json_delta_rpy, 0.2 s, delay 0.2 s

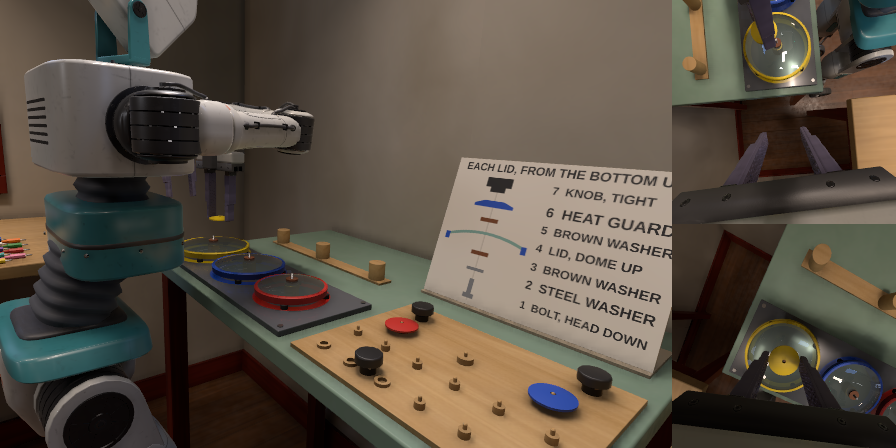R 340 158 102, 0 0 -100, 26 -97 0, 55. L 330 377 134, 0 -17 -99, -100 1 0, 60. Base. Camera -190 -850 308, 67 71 -19, 73 -68 4

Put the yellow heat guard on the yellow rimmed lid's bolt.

{"right": {"position": {"x": -9.6, "y": -2.9, "z": -18.5}, "grip": 0.38}}
